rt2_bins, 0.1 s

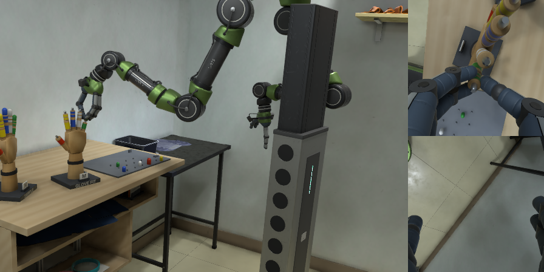R 208 -270 134, 33 -37 -87, 76 -43 48, 126, tips 0 -75 146, 12 74 147, -12 74 147. L 550 490 254, -5 29 -96, 98 22 1, 3, tips 0 12 144, 12 -7 146, -12 -9 146. Base. Camera -730 1457 552, 58 -78 -22, -79 -60 7

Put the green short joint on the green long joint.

0 128 128 128 128 128 128 0 128 128 128 128 128 128 128 128 128 128 129 126 128 129 128 255 128 128 128 128 128 128 128 128 128 128 128 128
